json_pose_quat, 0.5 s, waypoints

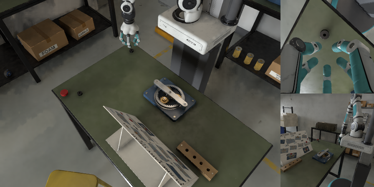R 269 -226 959, 0 1 -100, 28 96 1, 43, tips 0 -31 147, 27 -9 147, 17 23 146, -17 23 147, -27 -9 147. Base. Camera 901 598 1839, -38 -45 -81, -74 67 -3
{"arm": {"position": [0.269, -0.226, 0.959], "rotation": [0.001, 0.140, 0.990, 0.005], "gripper": 0.043, "thumb": [0.000, -0.031, 0.147], "index": [0.027, -0.009, 0.147], "middle": [0.017, 0.023, 0.146], "ring": [-0.017, 0.023, 0.147], "little": [-0.027, -0.009, 0.147]}, "base": [0.000, 0.000, 0.000]}

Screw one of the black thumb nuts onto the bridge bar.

{"arm": {"position": [0.254, -0.245, 0.915], "rotation": [0.000, 0.032, 0.999, 0.001], "gripper": 0.042, "thumb": [0.000, -0.029, 0.147], "middle": [0.017, 0.024, 0.146], "ring": [-0.017, 0.024, 0.147], "little": [-0.028, -0.009, 0.147]}, "base": [0.000, 0.000, 0.001]}
